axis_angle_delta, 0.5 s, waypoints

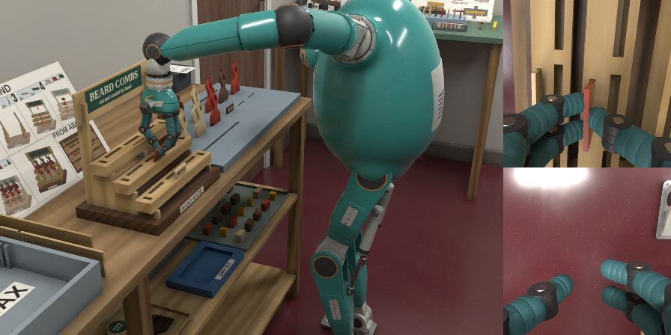R 15 -390 491, 1 -1 -100, 0 100 -1, 21, tips 0 -20 146, 12 18 146, -12 18 146. L 345 624 999, 3 6 -100, 100 1 3, 0, tips 0 8 144, 12 -7 147, -12 -6 146. Base. Camera -377 1788 1586, 35 -83 -43, -92 -38 -1

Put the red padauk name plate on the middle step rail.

right position: 0.0 0.0 0.0; rotation: -0.19 0.98 -0.01 0.5; gripper: 2.1; thumb: 0.0 0.0 0.0; index: 0.0 0.0 0.0; middle: 0.0 0.0 0.0
left position: 0.2 0.0 -0.5; rotation: -0.52 0.85 -0.08 3.7; thumb: 0.0 -1.9 -1.0; index: 0.0 1.9 -1.0; middle: 0.0 1.7 -0.8
base: 0.0 0.0 0.0
